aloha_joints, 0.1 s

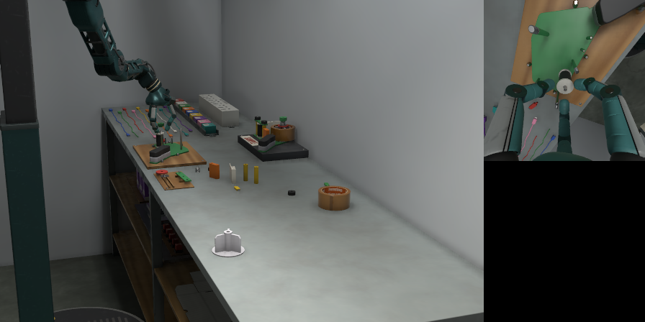R joints -59 32 52 -39 -69 -107, 397 393 894, 1 0 -100, -100 9 -1, 37, tips 0 -27 153, 23 13 153, -23 13 153. Torso joints 820. Base. Camera -117 -2298 1526, 29 92 -27, 95 -30 0
[-1.022, 0.561, 0.913, -0.673, -1.201, -1.871, 0.25, 0.000, -0.027, 0.153, 0.023, 0.013, 0.153, -0.023, 0.013, 0.153, 0.820, 0.000, 0.000, 0.000]

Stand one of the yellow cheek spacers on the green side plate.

[-1.002, 0.517, 1.118, -0.636, -1.319, -1.992, 0.25, 0.000, -0.027, 0.153, 0.023, 0.014, 0.153, -0.023, 0.014, 0.153, 0.820, 0.000, 0.000, 0.000]
